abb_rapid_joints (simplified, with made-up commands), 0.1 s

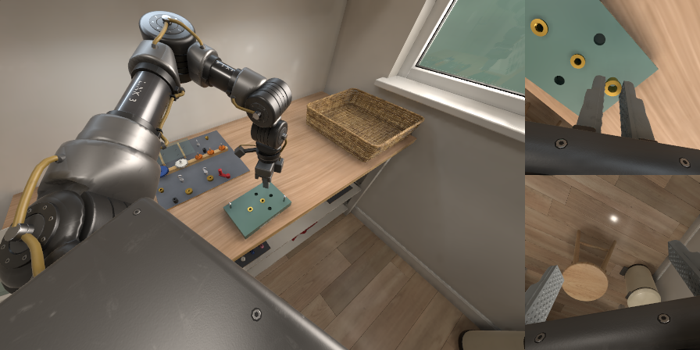R joints 140 49 -123 129 -77 29 -123, 402 -340 1071, -1 0 -100, 96 29 0, 110. L joints 110 34 -115 125 -70 6 103, 439 237 923, 1 1 -100, 96 26 1, 17. Torso joints 698. Base. Head 33 49. Camera 115 42 1391, 55 36 -75, 55 -83 0
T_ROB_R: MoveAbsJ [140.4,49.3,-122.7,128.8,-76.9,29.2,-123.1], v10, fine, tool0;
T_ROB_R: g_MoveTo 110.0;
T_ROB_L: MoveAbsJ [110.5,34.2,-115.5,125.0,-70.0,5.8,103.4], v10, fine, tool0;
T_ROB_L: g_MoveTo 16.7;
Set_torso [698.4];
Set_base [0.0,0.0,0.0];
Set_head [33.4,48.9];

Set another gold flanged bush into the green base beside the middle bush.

T_ROB_R: MoveAbsJ [140.4,49.2,-122.6,128.9,-76.8,29.3,-122.9], v10, fine, tool0;
T_ROB_L: MoveAbsJ [107.4,31.5,-115.6,125.1,-68.2,2.8,101.7], v300, fine, tool0;
T_ROB_L: g_MoveTo 7.6;
